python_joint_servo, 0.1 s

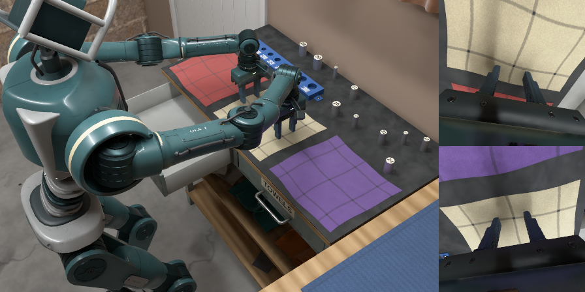R joints 78 7 -92 42 -95 79 -55, 604 -93 828, 0 0 -100, -100 0 0, 44. L joints 67 4 -58 40 53 -90 -61, 611 104 832, 0 -1 -100, -100 0 0, 44. Torso joints 388. Base. Camera -112 -950 1884, 35 62 -71, 84 -54 -6
right.servo_j([1.358, 0.125, -1.604, 0.729, -1.664, 1.372, -0.957])
right.gripper.move(0.044)
left.servo_j([1.171, 0.078, -1.007, 0.692, 0.928, -1.564, -1.070])
left.gripper.move(0.044)
torso.move(0.388)
base.move(0.000, 0.000, 0.000)

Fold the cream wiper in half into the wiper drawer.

right.servo_j([1.341, 0.117, -1.608, 0.711, -1.669, 1.355, -0.966])
left.servo_j([1.158, 0.073, -1.009, 0.678, 0.921, -1.542, -1.077])
